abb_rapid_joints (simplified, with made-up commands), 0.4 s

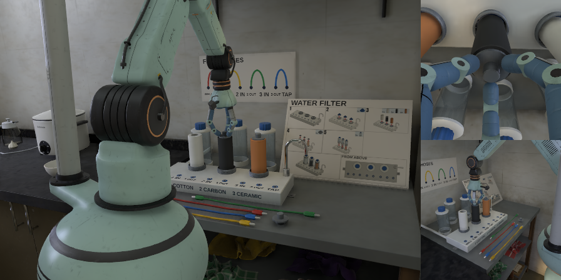R joints -25 32 96 -3 46 -55, 487 227 193, 3 2 -100, 14 99 2, 28, tips 0 -22 146, 19 11 146, -19 11 146. Torso joints 318. Base. Camera -372 -605 495, 66 70 -27, 71 -70 -6
MoveAbsJ [-24.9,32.4,95.6,-2.5,46.1,-55.4], v10, fine, tool0;
g_MoveTo 27.7;
Set_thumb [0.0,-21.9,146.1];
Set_index [18.5,10.5,146.1];
Set_middle [-19.4,11.1,146.3];
Set_torso [318.4];
Set_base [0.0,0.0,0.0];

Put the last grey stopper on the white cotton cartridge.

MoveAbsJ [-24.8,30.8,95.1,-2.4,48.1,-55.6], v50, fine, tool0;
g_MoveTo 28.3;
Set_thumb [0.0,-22.1,146.1];
Set_index [19.2,10.6,146.5];
Set_middle [-19.4,11.1,146.4];
Set_base [0.0,-0.1,0.0];
